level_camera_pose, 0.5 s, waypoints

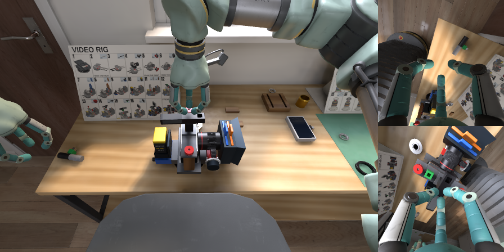R 2 322 344, 0 100 -1, 1 -1 -100, 12, tips 0 -14 147, 12 7 147, -12 7 147. L -401 377 252, 0 100 0, -77 0 64, 34, tips 0 24 146, 21 -13 146, -22 -12 146. Base. Head -1 49. Camera 567, 0 76 66, 100 0 0
R500580336500600499501499400012t500500500i500500500m500500500 L400594313500600500423500564034t500500500i500500500m500500500 B500500500 E500500

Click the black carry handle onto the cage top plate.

R500585336500600499501499400012 L400594313500600500423500564033t500499500i499500499m501501500 B501500500
